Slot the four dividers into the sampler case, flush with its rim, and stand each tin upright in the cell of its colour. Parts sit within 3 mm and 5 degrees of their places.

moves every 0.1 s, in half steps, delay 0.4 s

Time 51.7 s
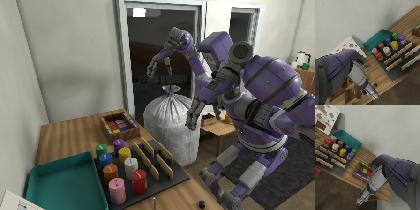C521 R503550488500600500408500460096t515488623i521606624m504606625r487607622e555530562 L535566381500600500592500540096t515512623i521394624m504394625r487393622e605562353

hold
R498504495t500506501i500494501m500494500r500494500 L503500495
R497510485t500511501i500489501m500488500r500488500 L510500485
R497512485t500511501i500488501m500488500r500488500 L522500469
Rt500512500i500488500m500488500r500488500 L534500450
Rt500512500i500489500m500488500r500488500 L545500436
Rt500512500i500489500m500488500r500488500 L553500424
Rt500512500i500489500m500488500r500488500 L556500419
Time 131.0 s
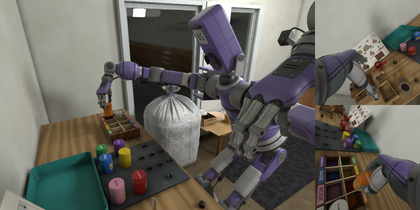C521 R422594498500600499471499404043t514516624i523574626m506574625r490542556e497558532 L542544317500600500593500536096t515512623i521394624m504394625r487393622e603558328

R500500500
hold
hold
R498508499501500498500
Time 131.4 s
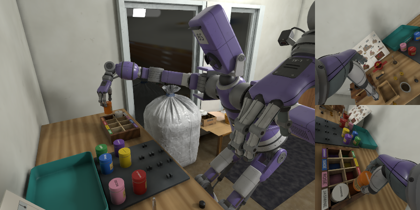C521 R420595507500600500470500405043t514516624i523574626m506574625r490542556e496558531 L542544317500600500593500536096t515512623i521394624m504394625r487393622e603558328

R497518501500500496500
R497536501
R500550500
R500558500
R500558500
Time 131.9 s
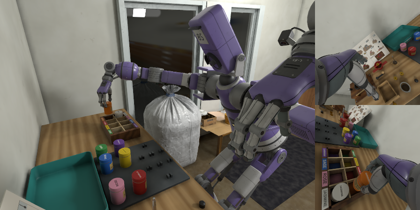C521 R420596507501600500470500405043t514516624i523574626m506574625r490542556e495558530 L542544317500600500593500536096t515512623i521394624m504394625r487393622e603558328

R500544500
R500532500
R500522500
R500516500
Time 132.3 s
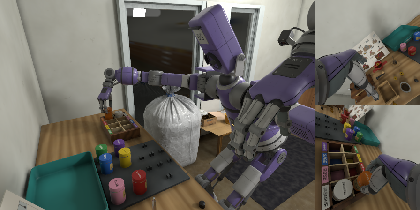C521 R420607507502600500470501405043t514516624i523574626m506574625r490542556e495563530 L542544317500600500593500536096t515512623i521394624m504394625r487393622e603558328

hold
hold
hold
R500502500t501515498i499492499m500493498r500501500
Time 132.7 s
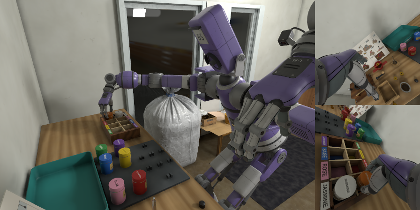C521 R420614507502600500470500405043t514516624i523574626m506574625r490542556e495567530 L542544317500600500593500536096t515512623i521394624m504394625r487393622e603558328

Rt500505500i500497500m500498500
Rt500499500i500501500m500501500r500499500
Rt500499500i500502500r500499500
Rt500499500i500502500m500502500
Rt500498500i500502500m500503500
Rt500496500i500505500m500507500r500500502
Rt501497500m500505500r500499505
Rt501500500r500499505
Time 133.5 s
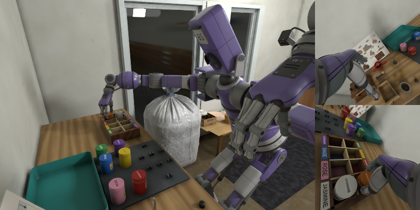C521 R420614507502600500470500405046t514514625i524576626m506575626r490542556e495567531 L542544317500600500593500536096t515512623i521394624m504394625r487393622e603558328

Rr500499506
R500498500t500499500i500503500m500503500r500499505
R500486500t500495500i500506500m500506500
R501472498r500500502
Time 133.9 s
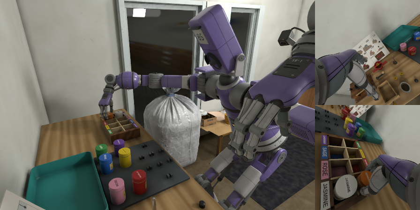C521 R420615507502600500470501405055t514511625i524580626m506581626r490541558e495568531 L542544317500600500593500536096t515512623i521394624m504394625r487393622e603558328

R506456481r500500501e508478511
R512450458e511476517
R519466428r500500501e510482519
R527488405
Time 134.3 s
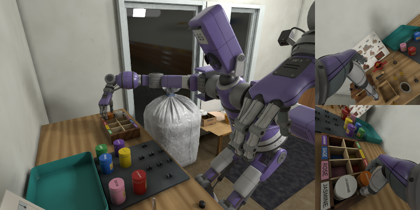C521 R420613507501600500470500405061t515509625i524585626m506585626r490540565e495566531 L542544317500600500593500536096t515512623i521394624m504394625r487393622e603558328

R530500396
R530500393
R529500395
R530500396
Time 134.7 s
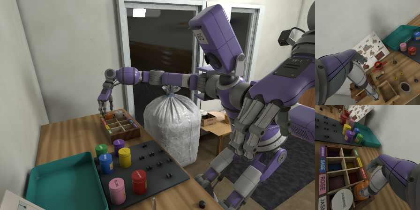C521 R422605498501600500470501405065t515507625i524587626m506587626r490540566e497563534 L542544317500600500593500536096t515512623i521394624m504394625r487393622e603558328

R531502394499500502500e485492473
R530500393e483488465
R529498395e483492461
R530500393e481494453
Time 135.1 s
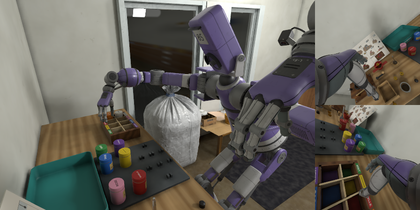C521 R429605475501600500470501405065t515507625i524587626m506587626r490540566e497563533 L542544317500600500593500536096t515512623i521394624m504394625r487393622e603558328

R530500396e482490449
R531500394
R529500397
R528502396
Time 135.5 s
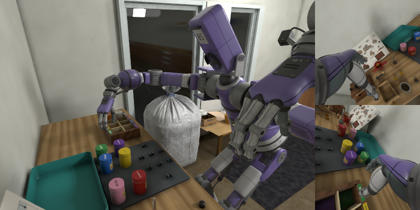C521 R436605452501600500470501405065t515507625i524587626m506587626r490540566e493562526 L542544317500600500593500536096t515512623i521394624m504394625r487393622e603558328

R529500395
R531500394e492488423
R529500397
R528498396
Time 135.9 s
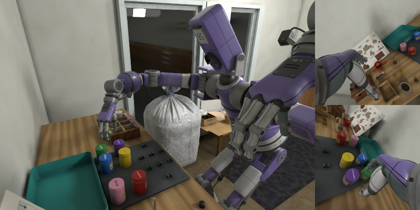C521 R442605429501600500470501405065t515507625i524587626m506587626r490540566e489560513 L542544317500600500593500536096t515512623i521394624m504394625r487393622e603558328

R528500396
R531500394499500502500e514492405
R531500394
R529498397
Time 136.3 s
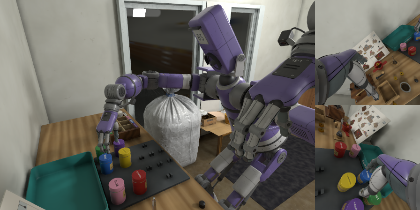C521 R450605403501600500470501405065t515507625i524587626m506587626r490540566e488558490 L542544317500600500593500536096t515512623i521394624m504394625r487393622e603558328

R526502403
R521502416
R518508443
R508514473
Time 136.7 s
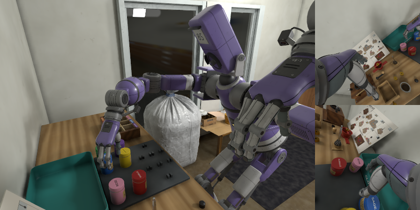C521 R457605380501600500470501405065t515507625i524587626m506587626r490540566e493558468 L542544317500600500593500536096t515512623i521394624m504394625r487393622e603558328

R499512493
hold
hold
hold
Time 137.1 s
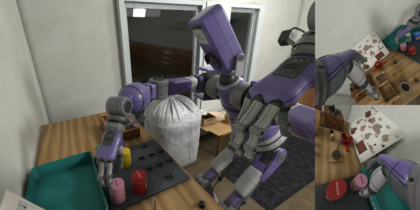C521 R461605365501600500470501405065t515507625i524587626m506587626r490540566e499560455 L542544316500600500593500536096t515512623i521394624m504394625r487393622e603558328

R500506500
R502516501502502501500
R502528501
R500534500t500502500i500498500m500497500
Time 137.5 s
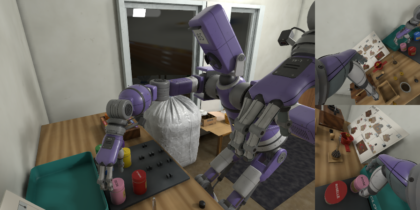C521 R461607364500600500470500405065t515507625i524587626m506587626r490540566e500561454 L542544317500600500593500536096t515512623i521394624m504394625r487393622e603558328

R500530500t500504500i500496500m500495500
R500520500t500504500
R500510500t500504500i500496500m500495500
Rt500504500i500496500m500495500
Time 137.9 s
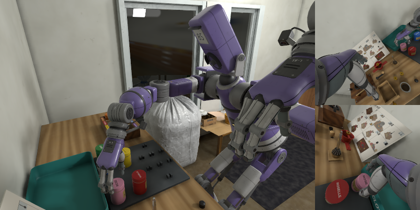C521 R461611365500600501469501405065t515507625i524587626m506587626r490540566e500562454 L542544317500600500593500536096t515512623i521394624m504394625r487393622e603558328

Rt500504500i500496500m500495500
Rt500504500i500495500m500494500
Rt500504500i500495500m500494500
Rt500504500i500494500m500494500
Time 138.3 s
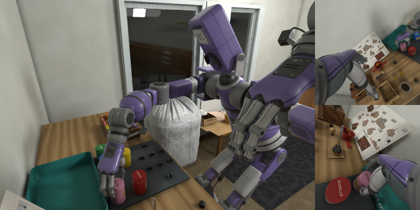C521 R461615365500600501469501405056t515511625i524582626m506581626r490540566e499565454 L542544317500600500593500536096t515512623i521394624m504394625r487393622e603558328

Rt500499500i500494500m500500499
Ri500494500
R500498500t500507499i500497499m500496499r500500499
R500488500t501516498i499496499m500492499r500500497
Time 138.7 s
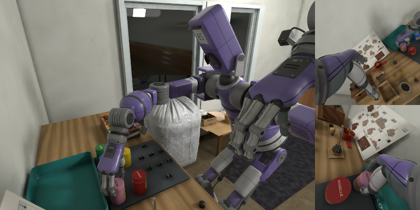C521 R461615365500600501469501405046t515514625i524576626m506575626r490540566e499565454 L542544317500600500593500536096t515512623i521394624m504394625r487393622e603558328

R500470500t502522497i499493498m500490498e501478503
R499444502t501519497r500500497e502464501
R500424504t501519497i499490498m500490497r500500497e503458504
R496416523e492456527
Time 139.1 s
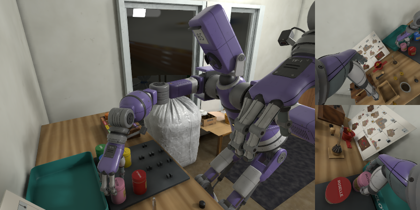C521 R461614365500600501469501405044t515514624i524573626m506573625r490540565e499564454 L542544317500600500593500536096t515512623i521394624m504394625r487393622e603558328

R492426548r500500497e478458556
R487454577e462470589
R487482598r500501497e459486612
R485498610e465496618
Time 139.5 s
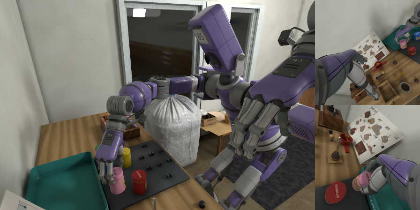C521 R461599367500600501469500405043t515515625i524573625m506573625r490540561e499556457 L542544316500600501593500536096t515512623i521394624m504394625r487393622e603558328

R484498608e478498614
R485502610i499491498m500490497r500501498e486500609
R486502609e495502605
R484502608501498498500e501504597
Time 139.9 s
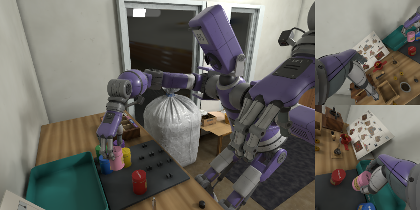C521 R458593383499600500469500405043t515515625i524573625m506573625r490541558e492552472 L542544317500600501593500536096t515512623i521394624m504394625r487393622e603558328

R483502609r500501499
R484500608
R485500606
R485500606e524510584
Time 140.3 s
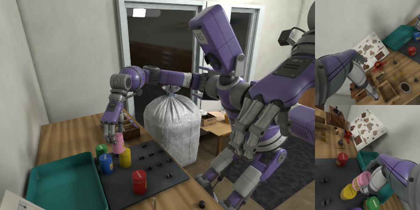C521 R454593410499600500470500405043t515515625i524573625m506573625r490542556e489552502 L542544317500600501593500536096t515512623i521394624m504394625r487393622e603558328

R486500609e527506579
R485500610e530508574
R485500606e531512568
R485500606e532512561
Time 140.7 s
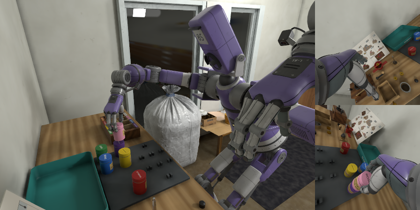C521 R451593433500600500470500405043t515515625i524573625m506573625r490543556e492554521 L542544317500600501593500536096t515512623i521394624m504394625r487393622e603558328

R484500608e534510558
R484500608e534510551
R485500606e532510545
R484500608e532508541
